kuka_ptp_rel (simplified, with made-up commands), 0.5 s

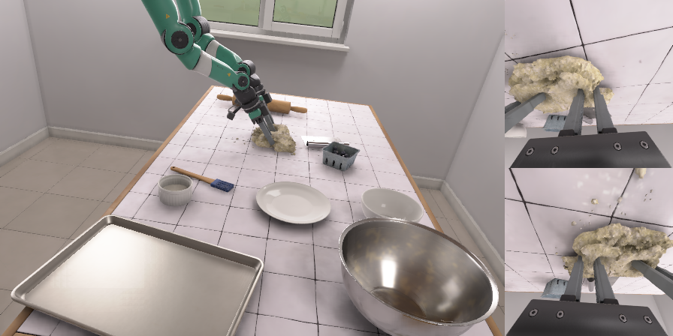R joints -28 20 44 -15 -33 33, 427 -16 925, 54 12 -84, -12 99 6, 17. L joints -13 13 57 -1 -36 8, 427 101 924, 53 -11 -84, 12 99 -6, 16. Torso joints 615. Base. Camera 449 -1204 1436, -6 88 -47, 99 12 9

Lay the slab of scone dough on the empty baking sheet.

R: PTP_REL {A1 -0.76, A2 -5.28, A3 12.84, A4 -1.86, A5 -3.85, A6 1.13}
R: GRIP(13.3)
L: PTP_REL {A1 0.73, A2 -4.16, A3 10.07, A4 1.79, A5 -1.32, A6 -2.86}
L: GRIP(13.3)
